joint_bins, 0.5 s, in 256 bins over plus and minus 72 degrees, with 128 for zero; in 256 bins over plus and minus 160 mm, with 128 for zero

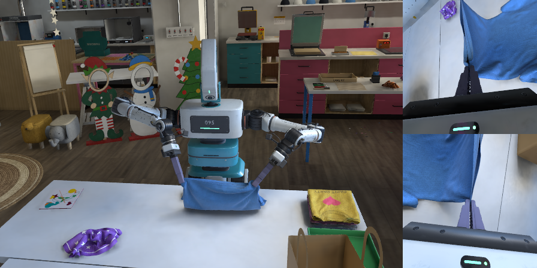R joints 124 39 -114 109 101 -52 -27, 519 -79 951, 39 34 -86, 91 0 41, 3. L joints 73 69 -59 100 111 -69 -70, 519 244 949, 32 -61 -72, -91 0 -41, 3. Torso joints 256. Base. Camera 1954 268 1725, -92 -16 -35, -16 99 -4

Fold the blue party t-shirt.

130 131 128 137 125 127 135 12 126 134 129 136 130 130 130 9 128 146 128 128
